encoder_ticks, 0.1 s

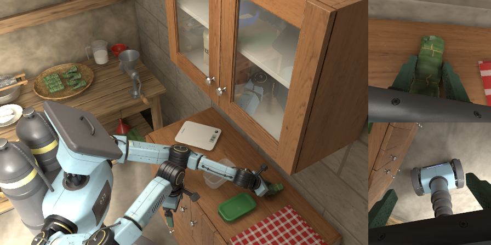R joints 124 11 -95 82 -57 96 -109, 408 -1 289, 0 0 -100, 0 -100 0, 110. L joints 72 20 -63 37 25 -58 58, 744 373 29, 61 41 -67, 55 -83 -1, 41. Torso joints 224. Camera 681 -678 1402, -22 69 -68, 96 26 -5
3457,2174,964,2982,1396,3141,810,110,2871,2280,1328,2465,2328,1386,2713,41,224

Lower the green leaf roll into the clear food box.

3457,2174,964,2983,1396,3140,811,110,2885,2302,1337,2523,2329,1328,2717,39,224
